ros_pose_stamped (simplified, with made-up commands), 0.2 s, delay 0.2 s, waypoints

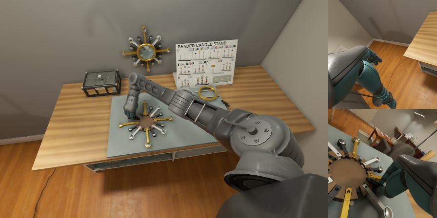R 536 -434 40, 4 20 -98, -11 97 20, 0, tips 15 36 124, 17 57 126, 6 44 65, -10 42 58. L 548 119 392, 0 0 -100, -100 0 0, 96, tips 15 12 123, 21 -106 124, 4 -106 125, -13 -107 122. Base. Head -68 54. Camera 188 -68 765, 22 -55 -81, -93 -38 0
right_pose: {position: {x: 0.5362, y: -0.4338, z: 0.0401}, orientation: {x: -0.052, y: 0.993, z: 0.100, w: 0.026}}
right_gripper: {position: 0.0000}
right_thumb: {thumb_x: 0.0152, thumb_y: 0.0364, thumb_z: 0.1245}
right_index: {index_x: 0.0169, index_y: 0.0568, index_z: 0.1257}
right_middle: {middle_x: 0.0062, middle_y: 0.0440, middle_z: 0.0650}
right_ring: {ring_x: -0.0097, ring_y: 0.0419, ring_z: 0.0578}
left_pose: {position: {x: 0.5476, y: 0.1192, z: 0.3921}, orientation: {x: 0.707, y: -0.707, z: 0.000, w: 0.000}}
left_gripper: {position: 0.0960}
left_thumb: {thumb_x: 0.0150, thumb_y: 0.0120, thumb_z: 0.1231}
left_index: {index_x: 0.0211, index_y: -0.1056, index_z: 0.1242}
left_middle: {middle_x: 0.0040, middle_y: -0.1062, middle_z: 0.1253}
left_ring: {ring_x: -0.0126, ring_y: -0.1069, ring_z: 0.1215}
base: {forward: 0.0000, left: 0.0000, turn_left: 0.000}
head: {pan: -1.184, tilt: 0.940}

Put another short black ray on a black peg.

right_pose: {position: {x: 0.5365, y: -0.4309, z: 0.0309}, orientation: {x: -0.048, y: 0.998, z: 0.032, w: 0.000}}
right_thumb: {thumb_x: 0.0161, thumb_y: 0.0398, thumb_z: 0.1235}
right_index: {index_x: 0.0169, index_y: 0.0528, index_z: 0.1242}
right_middle: {middle_x: 0.0062, middle_y: 0.0440, middle_z: 0.0648}
right_ring: {ring_x: -0.0097, ring_y: 0.0415, ring_z: 0.0580}
left_pose: {position: {x: 0.5479, y: 0.1193, z: 0.3925}, orientation: {x: 0.707, y: -0.707, z: 0.000, w: 0.000}}
base: {forward: -0.0002, left: 0.0000, turn_left: -0.001}
